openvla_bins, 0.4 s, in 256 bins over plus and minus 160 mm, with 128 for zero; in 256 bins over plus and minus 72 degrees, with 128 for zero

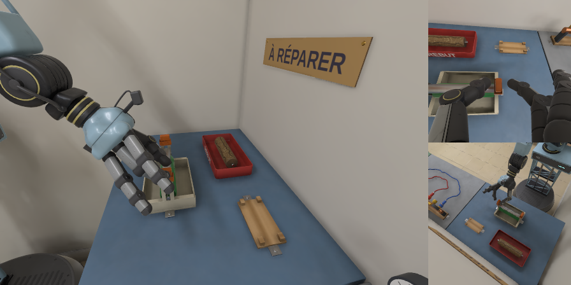R -122 56 457, 69 60 40, 17 41 -90, 34, tips 0 -30 175, 30 112 167, 0 27 178, -30 113 166. Camera 405, 2 -89 -46

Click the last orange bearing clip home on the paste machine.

106 90 113 128 128 128 103 128 122 128 128 133 124 128 135 128 128 133 124
